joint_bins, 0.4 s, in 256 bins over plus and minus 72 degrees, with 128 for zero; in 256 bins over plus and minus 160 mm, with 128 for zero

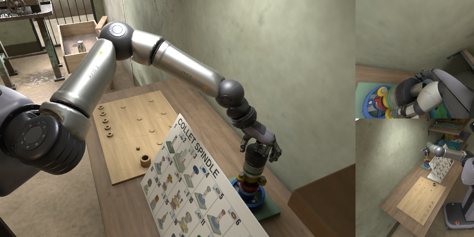R joints 118 -11 -65 103 65 -31 1, 423 -489 220, 0 1 -100, 15 -99 -1, 65, tips 12 1 105, 20 78 106, 5 78 105, -8 34 53. Torso joints 845. Base. Camera -101 -566 730, 66 42 -62, 53 -85 -1

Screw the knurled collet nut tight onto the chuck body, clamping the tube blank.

173 172 153 130 139 146 20 205 129 128 128 128 128 128 128 128 128 128 128 129 129 128 128 128
